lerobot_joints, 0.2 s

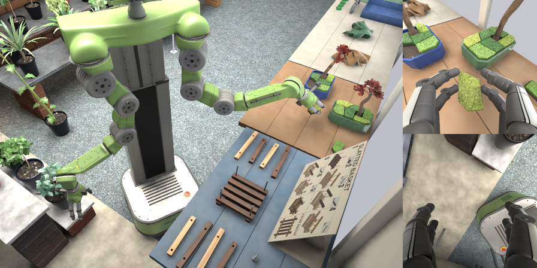R joints 81 -28 27 78 153 92 -78, 120 -438 543, 0 0 -100, -86 51 0, 126, tips 18 -74 147, 18 74 147, -18 74 147, -18 -74 147. L joints 58 -2 51 69 4 -84 137, 335 760 918, 10 77 -63, 99 -13 0, 38, tips 18 27 147, 18 -27 147, -18 -29 147, -18 29 147. Torso joints 627. Base. Camera 1016 -262 1854, -60 33 -73, 46 89 2
{"right_j1.pos": 80.8, "right_j2.pos": -28.2, "right_j3.pos": 27.4, "right_j4.pos": 78.3, "right_j5.pos": 152.6, "right_j6.pos": 92.4, "right_j7.pos": -78.0, "right_grip.pos": 100, "right_thumb_x.pos": 18.4, "right_thumb_y.pos": -73.9, "right_thumb_z.pos": 146.7, "right_index_x.pos": 18.4, "right_index_y.pos": 73.7, "right_index_z.pos": 146.7, "right_middle_x.pos": -18.4, "right_middle_y.pos": 73.7, "right_middle_z.pos": 146.7, "right_ring_x.pos": -18.4, "right_ring_y.pos": -73.7, "right_ring_z.pos": 146.7, "left_j1.pos": 58.2, "left_j2.pos": -1.6, "left_j3.pos": 51.2, "left_j4.pos": 68.6, "left_j5.pos": 4.4, "left_j6.pos": -83.8, "left_j7.pos": 136.7, "left_grip.pos": 30, "left_thumb_x.pos": 18.3, "left_thumb_y.pos": 27.0, "left_thumb_z.pos": 146.7, "left_index_x.pos": 18.4, "left_index_y.pos": -26.9, "left_index_z.pos": 146.7, "left_middle_x.pos": -18.4, "left_middle_y.pos": -29.0, "left_middle_z.pos": 147.0, "left_ring_x.pos": -18.4, "left_ring_y.pos": 28.8, "left_ring_z.pos": 147.0, "t1.pos": 626.6, "forward.pos": 0.0, "left.pos": 0.0, "turn_left.pos": 0.0}

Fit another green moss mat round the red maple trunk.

{"right_j1.pos": 80.8, "right_j2.pos": -28.3, "right_j3.pos": 27.4, "right_j4.pos": 78.3, "right_j5.pos": 152.6, "right_j6.pos": 92.3, "right_j7.pos": -78.0, "right_grip.pos": 100, "right_thumb_x.pos": 18.4, "right_thumb_y.pos": -73.8, "right_thumb_z.pos": 146.7, "right_index_x.pos": 18.4, "right_index_y.pos": 73.6, "right_index_z.pos": 146.7, "right_middle_x.pos": -18.4, "right_middle_y.pos": 73.6, "right_middle_z.pos": 146.7, "right_ring_x.pos": -18.4, "right_ring_y.pos": -73.6, "right_ring_z.pos": 146.7, "left_j1.pos": 63.2, "left_j2.pos": 3.4, "left_j3.pos": 50.8, "left_j4.pos": 64.4, "left_j5.pos": 2.8, "left_j6.pos": -85.6, "left_j7.pos": 139.7, "left_grip.pos": 30, "left_thumb_x.pos": 18.3, "left_thumb_y.pos": 27.6, "left_thumb_z.pos": 146.5, "left_index_x.pos": 18.4, "left_index_y.pos": -26.9, "left_index_z.pos": 146.1, "left_middle_x.pos": -18.4, "left_middle_y.pos": -20.6, "left_middle_z.pos": 145.1, "left_ring_x.pos": -18.4, "left_ring_y.pos": 20.9, "left_ring_z.pos": 145.4, "t1.pos": 626.6, "forward.pos": -0.1, "left.pos": 0.0, "turn_left.pos": 0.0}
